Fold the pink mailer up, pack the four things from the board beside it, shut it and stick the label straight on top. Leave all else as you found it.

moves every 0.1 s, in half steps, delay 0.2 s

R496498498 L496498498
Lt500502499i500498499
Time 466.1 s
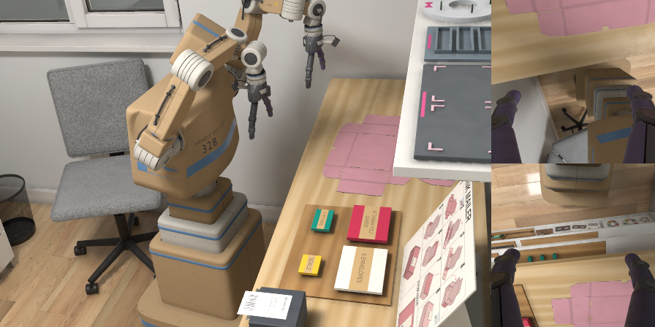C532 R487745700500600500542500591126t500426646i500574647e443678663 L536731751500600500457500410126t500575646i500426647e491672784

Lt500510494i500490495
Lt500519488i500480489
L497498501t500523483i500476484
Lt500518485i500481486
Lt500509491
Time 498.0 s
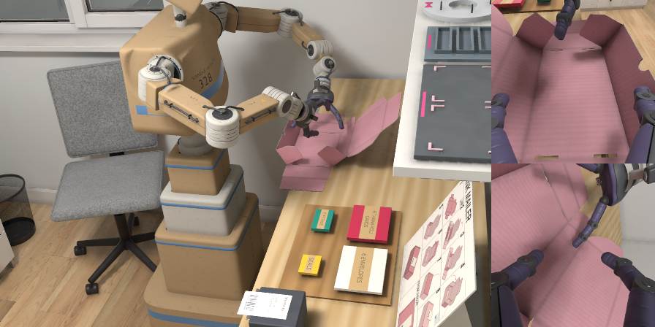C532 R536756717548561563551422537072t500455646i500544647e461708633 L534770737477555420404500527126t500586639i500411638e519714836

R504556560493504497500 L525482599489502504500
R501554538 L528496603489502504500i500499499
R499548520498502499500 L528508598489502504500
R498540504 L522538579487500505500
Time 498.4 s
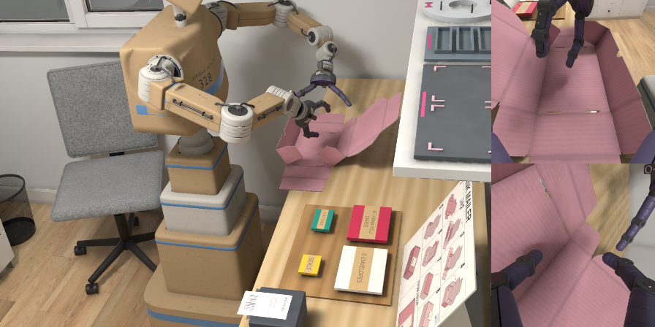C532 R537767731551564558550424541074t500454646i500545647e470713644 L539763757477549416404500527126t500602627i500398629e515709851

R498530499 L515568556482500505500
R497522496 L506592529479500506500
R496516498 L499598511480500504500
R498514499 L496564500488500503500
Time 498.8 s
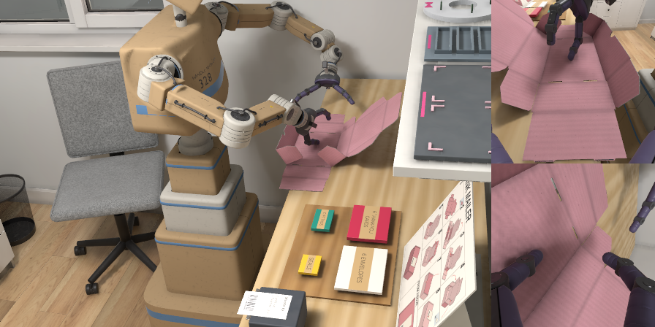C532 R538775733551564557550424541072t500456646i500545647e470718647 L543773772475538411404500527126t500602626i500398628e511713856

Rt500493501 L497524496
Rt500491501
R498506499t500489501
Rt500487501
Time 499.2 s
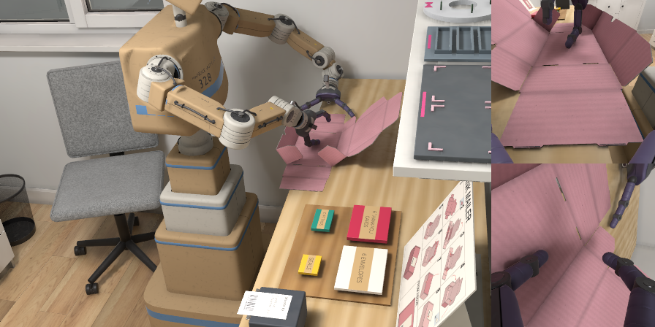C532 R537776733551564557550424541067t500461645i500545647e470719648 L543784772474531408404500527126t500602626i500398628e511723848

Rt500486501
Rt500485501 L498494499
Rt500484500 L496494498
Rt500483500
Rt500482500
Rt500481500
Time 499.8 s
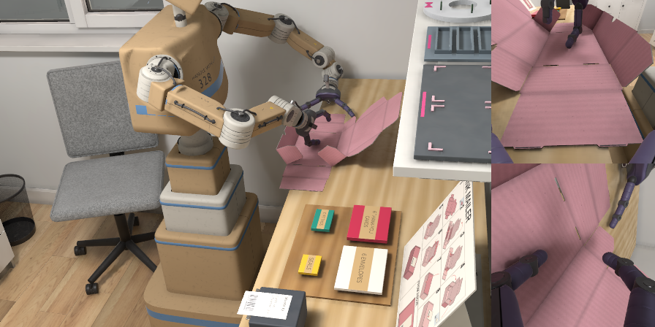C532 R538776733551564557550424541068t500460646i500545647e470719648 L543784772474531408404500527126t500602626i500398628e511723848

Rt500480499
Rt500479499 L495500482
Rt500479499 L495506451497500501500
Rt500479499 L488508428
Rt500478499 L481502420
